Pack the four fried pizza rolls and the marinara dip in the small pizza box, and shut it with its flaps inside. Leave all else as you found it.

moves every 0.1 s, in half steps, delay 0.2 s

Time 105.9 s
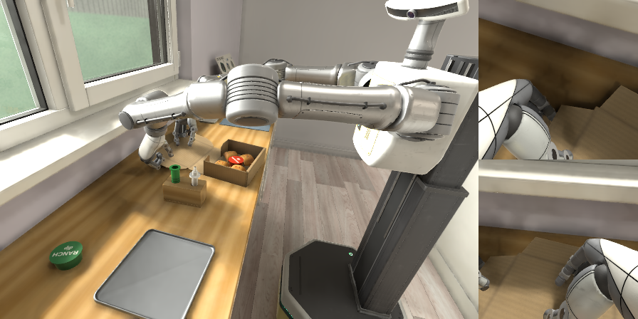C529 R454605467496586450409518537022t514524634i517578636m507547581r489543571e548542536 L443606436534575557567438542023t514477634i517421636m507453580r489457571e512527367

R506516500 L504486506i500504499
R506514500i499501500 L507480509500500502500
L509476513500502504500
L512476519501504508500i500507499e499480510
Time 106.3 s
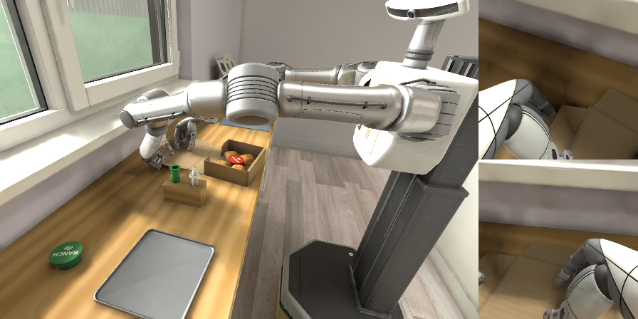C529 R454609467495586450409517537022t514524634i517577635m507547581r489543571e548544536 L443605437534575557567438542024t514477634i516419636m507453580r489457571e512526367

Ri498503501 L512480527501504512500i501509499
L517486531501506514500
L519492533503508514500i502510499
Ri499504501 L519502535503508514500i502510499
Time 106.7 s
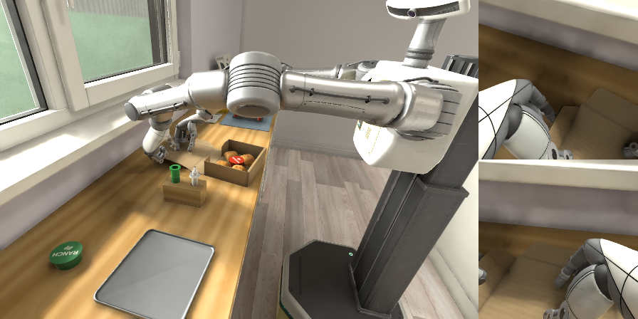C529 R454609467495586450409516537021t514524634i516576635m507547581r489543571e548543536 L445601441530577557571442540024t514477634i515419636m507453580r489457571e512520367

L519512535505508516500i502510499
L517520531505508514500i502509499
Ri499505501 L514526523505508510500
L511528517503506508500
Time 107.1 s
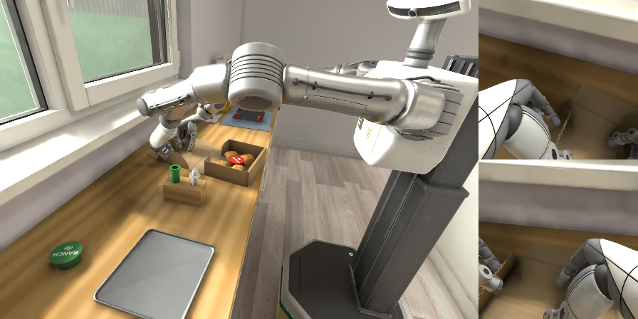C529 R454609467495586450409516537021t514524634i516576635m507547581r489543571e548543536 L448602448524578557580451534022t514477634i516424635m507453580r489457571e512519367

Ri498506501 L509526509
L506518505500502502500i500501500
L506514501i500498500
Ri499507501 Li499496501
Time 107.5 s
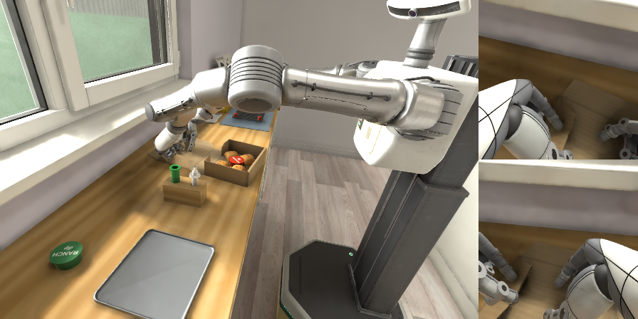C529 R454609467495586450409516537021t514524634i516576635m507547581r489543571e548543536 L449606450522578558583453531019t514477634i517430634m507453580r489457571e512520367

L504506500i499495501
R504510498 Li499494501
Li499493501
Ri498508501 Li499492501
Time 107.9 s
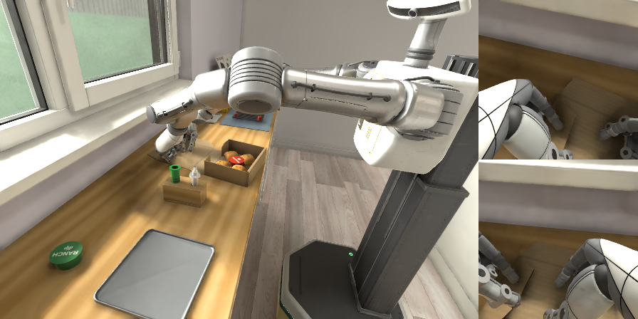C529 R454609467495586450409516537022t514524634i516576635m507547581r489543571e548543536 L450607450522578558583454530019t514476634i517428634m507453580r489457571e512521367

Li499491501
Li498490501
hold
Ri499509500 Li498491501
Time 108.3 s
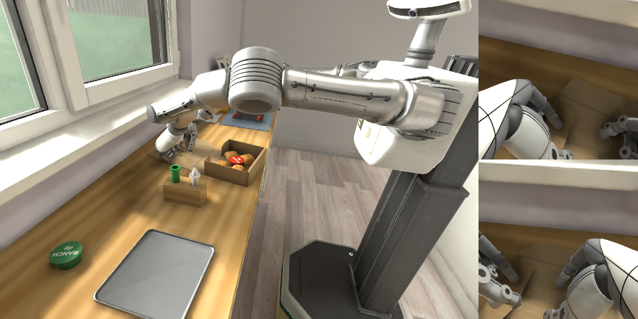C529 R454609467495586450409516537022t514524634i516576635m507547581r489543571e548543535 L450607451522578558583454530020t514476634i517426635m507453580r489457571e512521368

Li499491501
R504510498 Li499491502
Li499490502
L502506498t500498500i499496501
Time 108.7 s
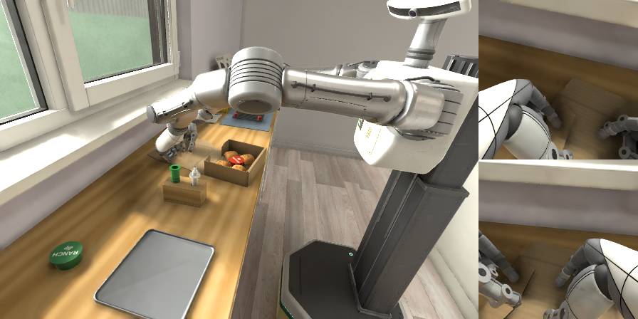C529 R454609467495586450409516537022t514524634i516577634m507547581r489543571e548543535 L450606451522578558583454530021t514476634i516424635m507453580r489457571e512521367

Ri498508502 L504504500t501495500i500502500
L504498500500502498500i500505500
L504488498500502494500t501496500
Ri499510501 L503480494497500492500t501497500i500504500
Ri499510501 L497476486495496488500t500501500i500501500
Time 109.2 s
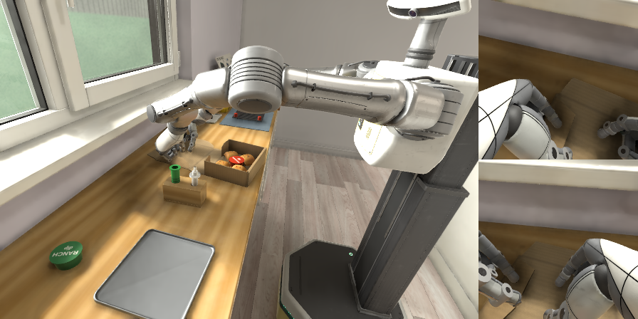C529 R454609467495586450409516537022t514524634i516577635m507546581r489543571e548543535 L450605450524578558583453530014t515472634i517428636m507453580r489457571e512520367

R504508498 L490476479495494486500t500493499i501509498m500500499r500500499
R504498498 L486484475497494486500t501484496i502517495m500500496r500500497
R504488500500502496500 L488492473497494488500t502478493i503522492r500500497
R503478510497508492500i499508501 L490496477497494490500t501485495i502513495m500500496r500500497
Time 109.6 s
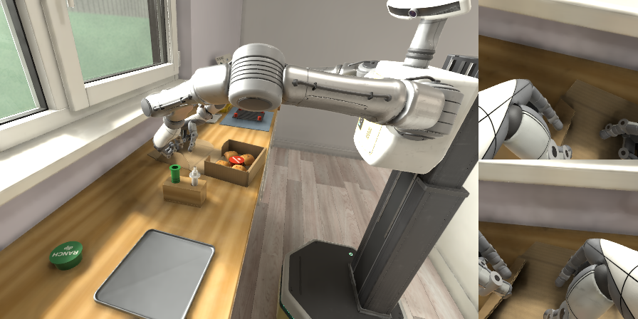C529 R454609467495586450409517537022t514524634i516577635m507546581r489543571e548543536 L449601447528578556578447534007t516467633i517434635m507453580r489457571e512520367

R506470520495514488500i500501500 L493496483496494494500t498511503i498485504m500500502r500500502
R507470532493520485500i501493499 L497498490490490501500t498512504i498485505r500500503
R507474538490524481500i501492499 L500500496487484509500
R508478544490528479500i501494499 L500502502481480516500i499497501m500500502
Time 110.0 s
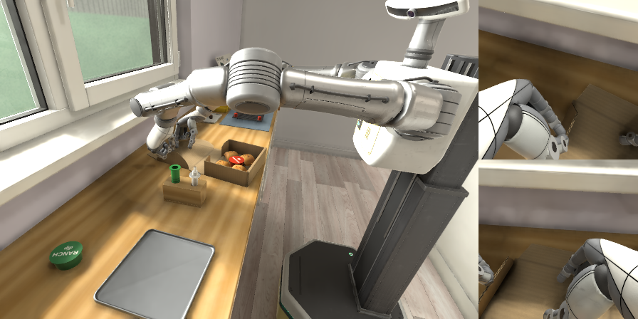C529 R454604469497585448413523544026t514524634i515585636m507547581r489543571e548540537 L446600442530578555573444539000t517461632i518438633m507453577r489457569e512519368

R508482544490530479500 L500502506477478518500
R508482544492528477500 L503500508478476520500e506460568
R506482544492528477500 L502500506478476522500e508464574
R505480542492528479500 L500502506476476522500
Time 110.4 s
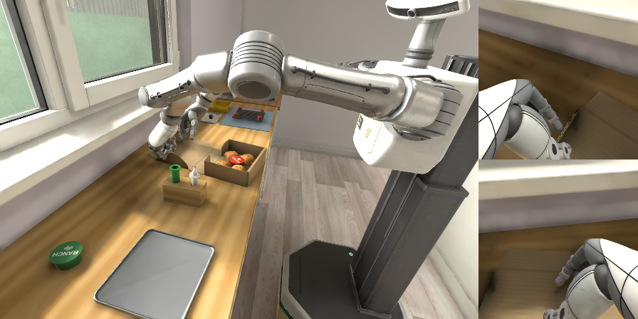C529 R456600479499581442431542559023t514524634i517578635m507547581r489543571e549537539 L445602443511588546570460559010t515468634i516431636m507453580r489457571e513510377

R505480542490528479500 L500502506476476520500e506500570
R507482540490528479500 L500502506478476520500e503516560
R507484536492526479500 L499504506478476520500e503526562
R504486528495520484500 L501504508478476520500
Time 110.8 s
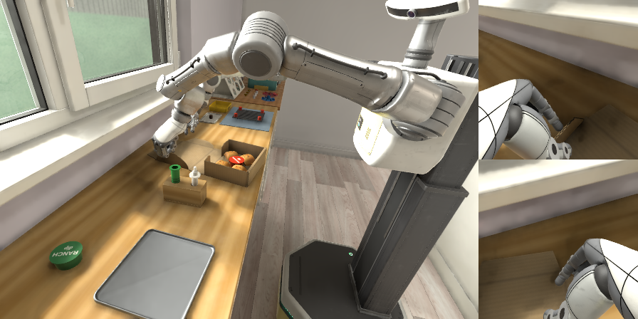C529 R457596489499577436453556568023t514524634i517578635m507547581r489543571e550536540 L444602443490594531563482576010t515468634i516431636m507453580r489457571e515506390

R503490518497514490500 L501504508477478518500e507536564
R505496508 L502502506483482513500
L502502502489488511500
hold
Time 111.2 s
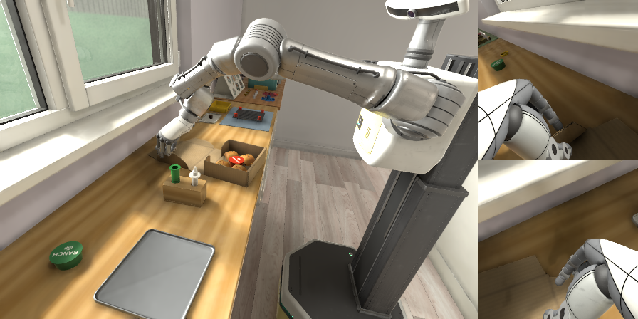C529 R457594493498575434466562571023t514524634i517578635m507547581r489543571e549535540 L442603444474595515551501586010t515468634i516431636m507453580r489457571e517511402

L502500498
R502498498500500500500
hold
hold
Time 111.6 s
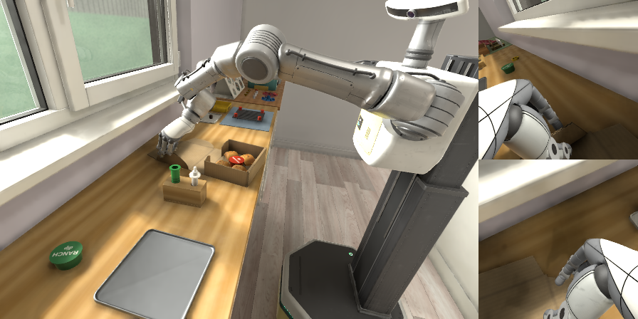C529 R457594493498575434465561571023t514524634i517578635m507547581r489543571e549535540 L442604444471595512549504587010t515468634i516431636m507453580r489457571e517511404

hold
L504498496
hold
L502498496
hold
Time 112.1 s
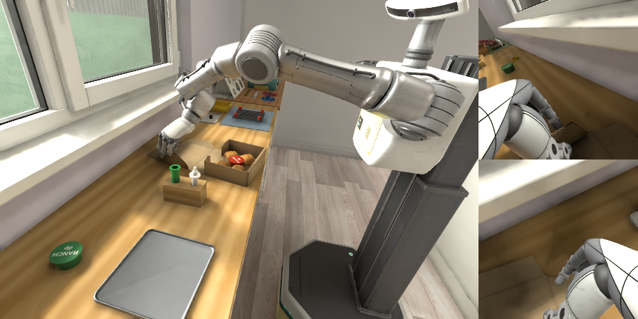C529 R457594493498575434466561571023t514524634i517578635m507547581r489543571e549535540 L442604444471595512550504587010t515468634i516431636m507453580r489457571e517511404

hold
Lt500498500i500501500
Lt501495500i501505500
Lt501494500i501506500
Lt501495500i501506500
Lt501495500i501506500
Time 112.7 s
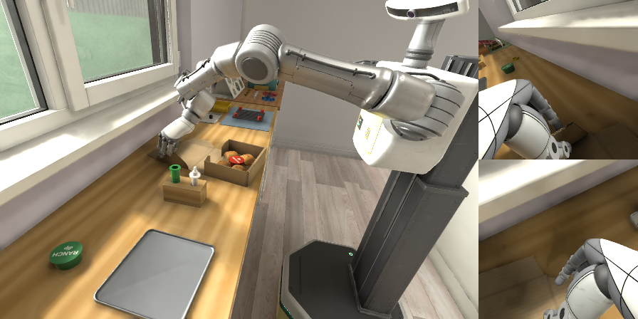C529 R457594493498575434466561571023t514524634i517578635m507547581r489543571e549535540 L442604444471595512550504587004t516464634i517435636m507453580r489457571e517511404

Lt501496500i501506500
Lt501496500i500506500
Lt501496500i500503500
Lt501495500i500500499
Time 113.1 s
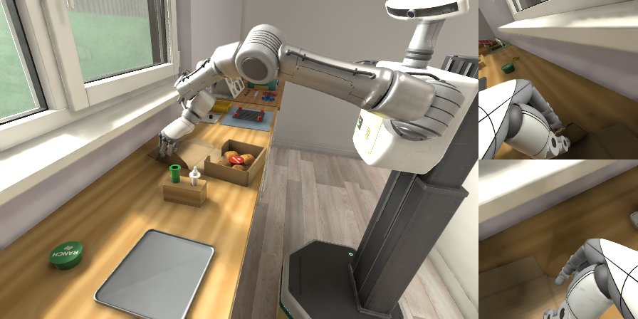C529 R457594493498575434466561571023t514524634i517578635m507547581r489543571e549535540 L442604444471595512550504587000t517459634i518441636m507453580r489457571e517511404

Lt500497499i501507498
Lt501492496i502512496m500500497r500500498
Lt501486494i502516494r500500497
Lt502483494m500500496r500500497
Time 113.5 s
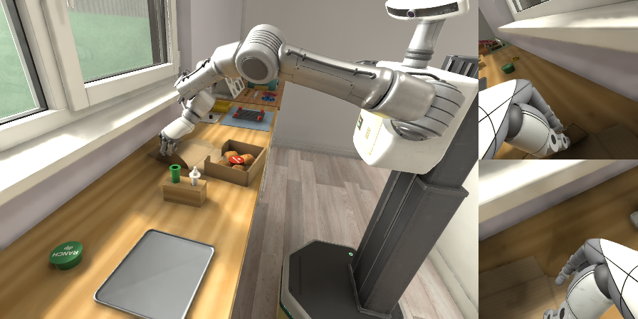C529 R457594493498575434466561571023t514524634i517578635m507547581r489543571e549535540 L442604444471595512550504587000t517459635i518444636m507453579r489457571e517511404

Lt502484495i502511496m500500497r500500497
Lt502484495m500500497r500500497
Lt502485494i503514494m500500497r500500497
Lt502485494m500500497r500499497
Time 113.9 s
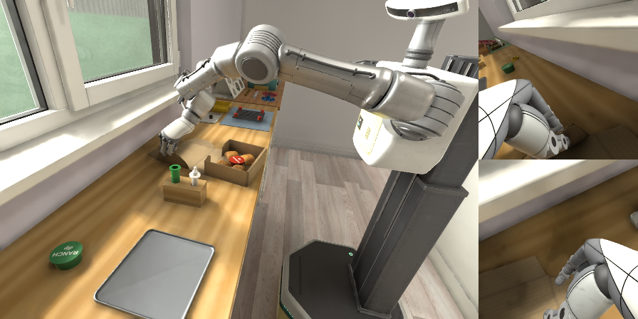C529 R457594493498575434466561571023t514524634i517578635m507547581r489543571e549535540 L442604444471595512549504587000t517458634i518444636m507453574r489457566e517511404

Lt501485494m500500497r500499497
Lt501486495m500500497r500499497
L502496498
L504494498t502486495m500499497r500499498
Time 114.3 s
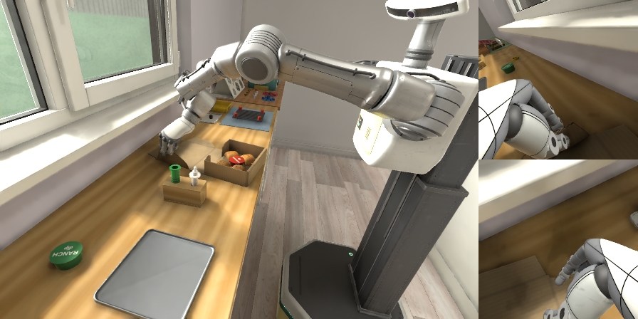C529 R457594493498575434466561571023t514524634i517578635m507547581r489543571e549535540 L442604444471595512549504587000t517457634i520443636m507453571r489455563e517511404

L504488496500498500500
L503484492
L503482484500494500500
L500482476500490500500
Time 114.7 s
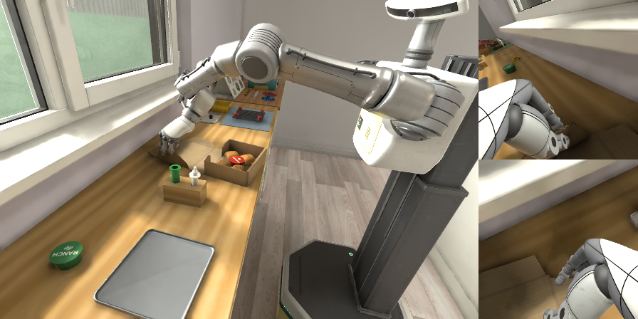C529 R457594493498575434466562571023t514524634i517578635m507547581r489543571e549535540 L443602443471595511548504588000t517457634i520443636m507452568r489454561e517510403

L500484472500488500500
L498484472500488500500
R504502498 L500484472500488500500
R504506500 L500484472500490500500
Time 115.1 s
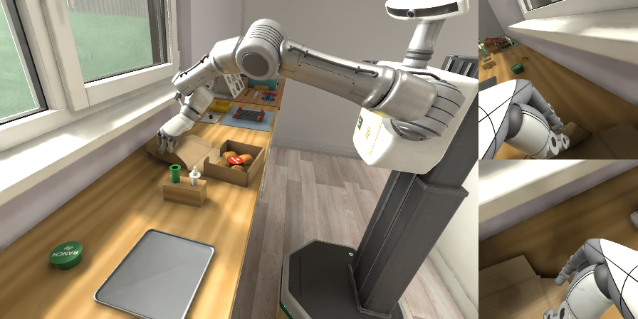C529 R457594493498575434466562571023t514524634i517578635m507547581r489543571e549535540 L442599438471595509541504591000t517457634i520443636m507452568r489454561e517508401

R502518500 L500486476500490500500
R502532500 L500490480500492500500
R504538500 L501494488
R502530500
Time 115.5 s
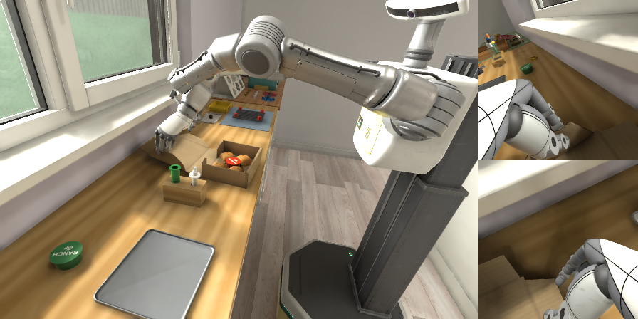C529 R457598493498575434466562571023t514524634i517578635m507547581r489543571e549537540 L441597434470595507534504594000t517457634i520443636m507452568r489454561e517507399

R502516500
hold
R504498498
hold
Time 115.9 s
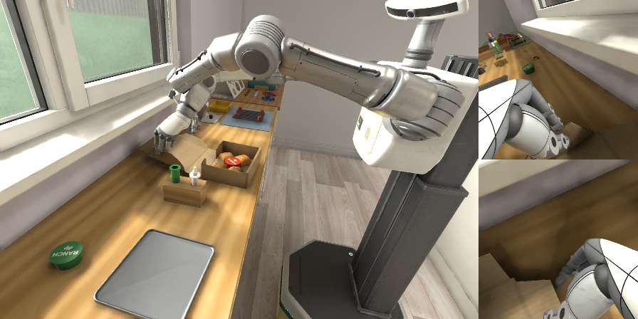C529 R457603493498575434466562571023t514524634i517578635m507547581r489543571e549540539 L441597433470595507534504594000t517457634i520443636m507452568r489454561e517507398

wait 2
Lt504486495m500499500r500499499
R502496498 Lt504486495
Lt504486495r500499500
R502496498 Lt505486495
Lt505486495
Lt505486495
Lt505486495
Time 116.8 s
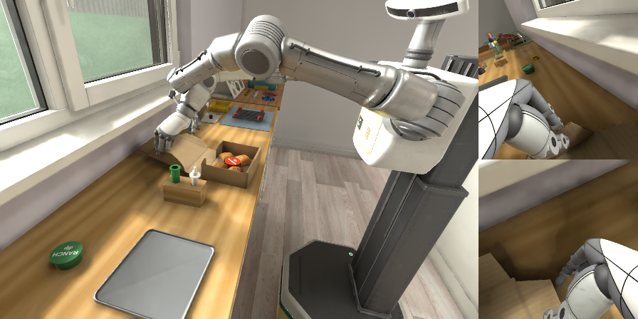C529 R457603493498575434466561571023t514524634i517578635m507547581r489543571e549539539 L441597433470595507534504594000t517457634i520443636m507451568r489453560e517507398

R508500497500502500500 Lt505486495
R512504495500506500500 Lt505486495
R517508493500510500500 Lt505486495
R519508490500510500500 Lt506486495
R513506485500508500500 Lt506486495
R504502482 Lt506486495
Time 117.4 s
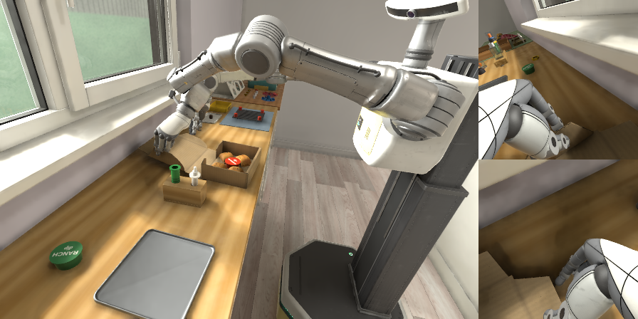C529 R459604492494575434469562573023t514524634i517578635m507547581r489543571e551540542 L441597433470595507534504594000t517457634i520443636m507451568r489453560e517507398

R498500478 Lt506486495
R498498476 Lt506486495
R498498480 L502502498t506486495
R499498486 L502504498t506486495
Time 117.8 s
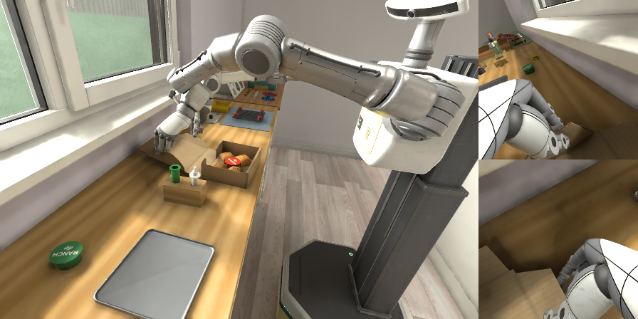C529 R459605488493575434471562573023t514524634i517578635m507547581r489543571e549540539 L441597433470595507534504594000t517457634i520443636m507451568r489453560e517507398

R499498490 L502504498t506486495
L502502500t507486495
R502496496 Lt507486495
Lt507486495
